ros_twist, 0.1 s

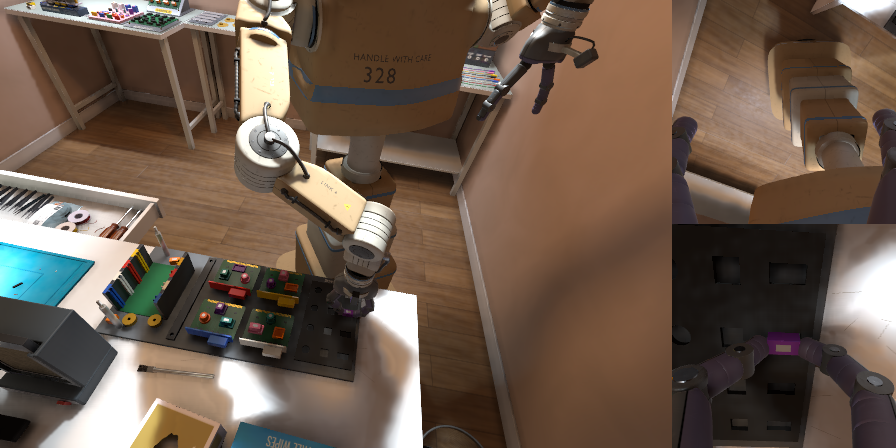R 399 -205 29, 0 0 -100, 50 87 1, 18, tips 0 -18 146, 0 17 146. L 282 145 438, 0 0 -100, 0 -100 0, 126, tips 0 75 146, 0 -74 147. Base. Camera 682 -431 689, -61 33 -72, 38 92 11

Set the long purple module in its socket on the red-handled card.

right_twist: {linear: {x: -0.007, y: -0.006, z: 0.042}, angular: {x: 0.00, y: 0.00, z: 0.00}}
right_gripper: {position: 0.003}
right_thumb: {thumb_x: 0.000, thumb_y: 0.000, thumb_z: 0.000}
right_index: {index_x: 0.000, index_y: 0.000, index_z: 0.000}
left_twist: {linear: {x: 0.000, y: 0.000, z: 0.000}, angular: {x: 0.00, y: 0.00, z: 0.00}}
left_gripper: {position: 0.126}
left_thumb: {thumb_x: 0.000, thumb_y: 0.000, thumb_z: 0.000}
left_index: {index_x: 0.000, index_y: 0.000, index_z: 0.000}
cmd_vel: {linear: {x: 0.000, y: 0.000}, angular: {z: 0.00}}
